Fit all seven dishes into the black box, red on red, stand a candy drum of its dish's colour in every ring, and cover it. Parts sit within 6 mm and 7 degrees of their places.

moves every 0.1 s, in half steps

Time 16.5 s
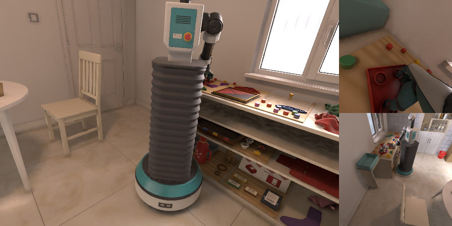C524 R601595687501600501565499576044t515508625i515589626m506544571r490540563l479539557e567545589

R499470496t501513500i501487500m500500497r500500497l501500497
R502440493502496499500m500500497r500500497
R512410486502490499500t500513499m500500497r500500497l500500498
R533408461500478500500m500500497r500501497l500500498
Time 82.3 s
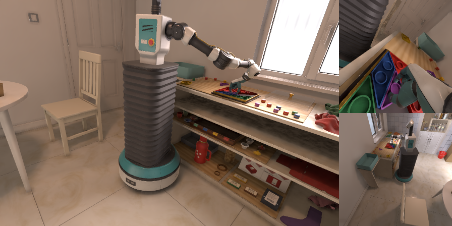C524 R637593591498600501428498569017t515524624i515568626m507544568r490541560l479541555e588526544

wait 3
Rt500502500i500497500
R497496500t500499500i500499500
R497494500t500498500i500502500
R497492500t500496500i500504500
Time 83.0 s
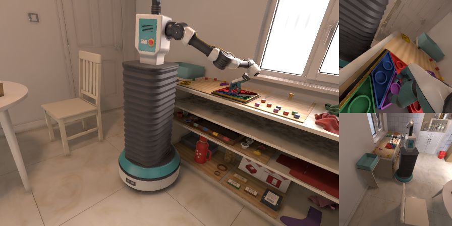C524 R637593591498600501428498569019t515522624i515569626m507544568r490541560l479541555e588526545

R497480500t500496500i500505500
R495466504502502499500i500505500m500500502r500500502l500499501
R496450521502512499500t500499500i500502500m500499504l500500502
R499444544500528500500m500499505r500500502l500500502
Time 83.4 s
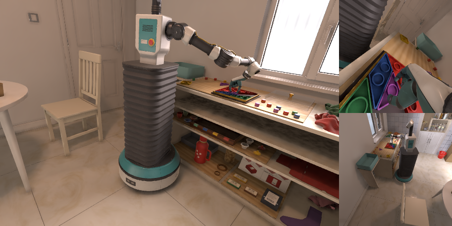C524 R637588593499600501430498571025t515519624i515575626m507544570r490541562l479540556e589523541

R502456573500546500500r500500502l500500502
R504474597500560500500r500500502
R504488610500568500500m500501501r500500502l500500502
R503494613500570500500r500500502l500500501
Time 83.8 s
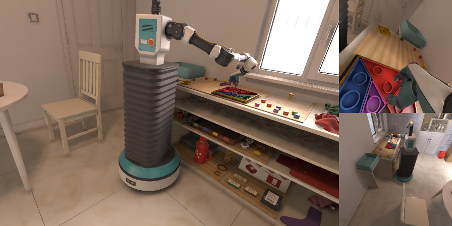C524 R639582609499600501459499591025t515519624i515575626m507543573r490541564l478540558e589522541

R503498613502572499500
R505498614502572499500r500499501l501499501
R505498614502570499500r500499501
R506496616502570499500
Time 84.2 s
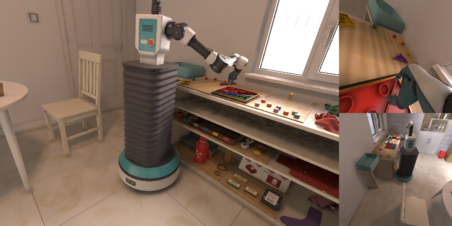C524 R640582628499600501499499600025t515519624i515575626m507544574r490541566l479540559e584535550

R505498614500570497500
R505498614500570497500
R503498613499570498500
R503496613499572498500
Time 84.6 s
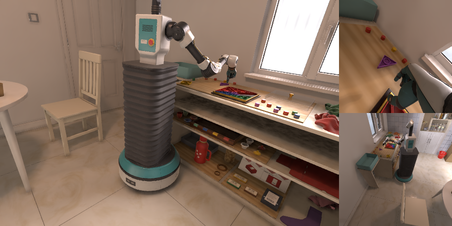C524 R642582652500600502549498587025t515519624i515575626m507544574r490540566l479539559e574549575

R503498613499572498500
R502500608497568497500
R501504597497560497500
R500508580497548497500
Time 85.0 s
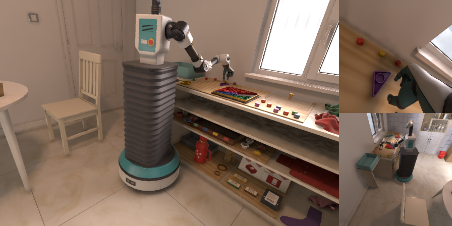C524 R643583673501600502582499557025t515519624i515575626m507544574r490540566l479539559e565547603

R497516554499532498500
R497520531499518498500
R496516511499508498500
R497506503
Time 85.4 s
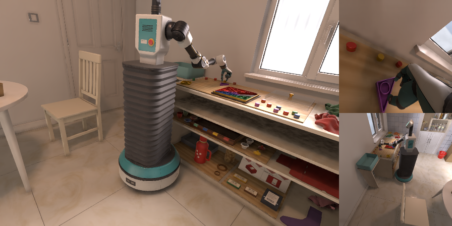C524 R643586680501600501590499543025t515519624i515575626m507544574r490540566l479539559e562541614

R494500499
hold
hold
hold
